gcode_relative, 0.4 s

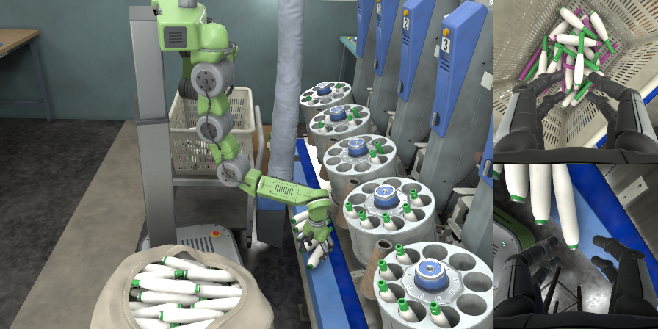R 425 -390 549, 14 11 -98, 62 -79 0, 52, tips 18 -34 146, 18 34 147, -18 34 147, -18 -34 147. L 265 610 806, -11 23 -97, 91 42 0, 36, tips 18 26 146, 18 -26 147, -18 -26 146, -18 26 147. Base. Camera -136 -1418 1566, 23 83 -50, 97 -25 3

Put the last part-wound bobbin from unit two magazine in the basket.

T1 G91 G1 X-0.2 Y-0.8 Z-0.4 A0.0 B-0.1 C0.0 S52.0
T2 G91 G1 X-0.4 Y-1.7 Z1.3 A0.0 B0.0 C0.0 S36.3
M100 (base) -39.9 -30.2 6.9
